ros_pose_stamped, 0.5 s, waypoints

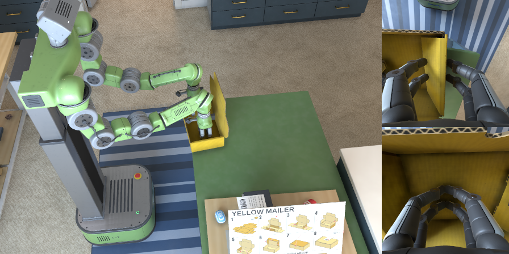R 565 -23 817, 0 0 -100, -12 99 0, 0, tips 19 -5 146, 18 5 146, -18 5 146, -18 -5 146. L 531 137 843, 0 1 -100, -12 99 1, 35, tips 18 8 146, 18 -43 146, -18 -43 146, -18 7 147. Base. Camera 471 -1213 2350, 1 63 -78, 100 -8 -5
right_pose: {position: {x: 0.5653, y: -0.0227, z: 0.8169}, orientation: {x: -0.059, y: 0.998, z: 0.000, w: 0.000}}
right_gripper: {position: 0.0000}
right_thumb: {thumb_x: 0.0189, thumb_y: -0.0050, thumb_z: 0.1458}
right_index: {index_x: 0.0184, index_y: 0.0047, index_z: 0.1460}
right_middle: {middle_x: -0.0184, middle_y: 0.0049, middle_z: 0.1458}
right_ring: {ring_x: -0.0184, ring_y: -0.0052, ring_z: 0.1457}
left_pose: {position: {x: 0.5308, y: 0.1374, z: 0.8432}, orientation: {x: 0.061, y: -0.998, z: -0.003, w: 0.002}}
left_gripper: {position: 0.0352}
left_thumb: {thumb_x: 0.0183, thumb_y: 0.0080, thumb_z: 0.1458}
left_index: {index_x: 0.0184, index_y: -0.0432, index_z: 0.1464}
left_middle: {middle_x: -0.0184, middle_y: -0.0433, middle_z: 0.1463}
left_ring: {ring_x: -0.0184, ring_y: 0.0069, ring_z: 0.1466}
base: {forward: 0.0000, left: 0.0000, turn_left: 0.000}

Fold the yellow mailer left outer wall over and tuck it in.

right_pose: {position: {x: 0.5641, y: -0.0236, z: 0.8087}, orientation: {x: -0.058, y: 0.998, z: -0.001, w: 0.000}}
right_thumb: {thumb_x: 0.0184, thumb_y: 0.0101, thumb_z: 0.1382}
right_index: {index_x: 0.0184, index_y: -0.0185, index_z: 0.1335}
right_middle: {middle_x: -0.0184, middle_y: -0.0166, middle_z: 0.1338}
right_ring: {ring_x: -0.0184, ring_y: 0.0166, ring_z: 0.1343}
left_pose: {position: {x: 0.5316, y: 0.1375, z: 0.8421}, orientation: {x: 0.061, y: -0.998, z: -0.004, w: 0.003}}
left_gripper: {position: 0.0101}
left_thumb: {thumb_x: 0.0183, thumb_y: 0.0014, thumb_z: 0.1431}
left_index: {index_x: 0.0184, index_y: -0.0301, index_z: 0.1453}
left_middle: {middle_x: -0.0184, middle_y: -0.0303, middle_z: 0.1453}
left_ring: {ring_x: -0.0184, ring_y: -0.0050, ring_z: 0.1400}
